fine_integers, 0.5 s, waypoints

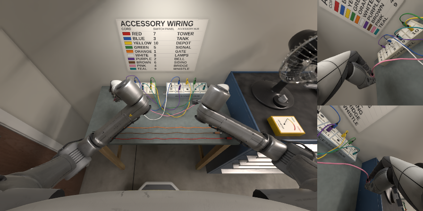R 544 -313 154, 1 -45 -89, 95 -28 16, 0, tips 17 39 135, 17 61 136, 7 48 68, -11 47 60. L 562 216 160, 1 45 -89, -95 -28 -15, 0, tips 17 -39 134, 18 -62 135, 7 -49 68, -11 -47 60. Base. Head 0 54. Camera 127 -1 703, 58 0 -81, 0 -100 0
54375,-31277,15414,22197,15898,-3633,0,1656,3884,13477,1710,6149,13611,709,4839,6798,-1069,4655,6025,56225,21623,15984,-22221,15970,3699,0,1669,-3942,13442,1793,-6210,13545,709,-4872,6790,-1087,-4679,6035,0,0,0,16,9485

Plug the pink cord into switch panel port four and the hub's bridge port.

62984,-27744,16899,25819,14928,652,0,1749,5439,12977,1961,4562,13006,705,4841,6789,-1067,4592,6037,65882,16434,16841,-25876,15003,-777,61,1862,-5659,12807,1975,-4564,12898,705,-4879,6789,-1112,-4606,6014,2,-8,-3,43,9480
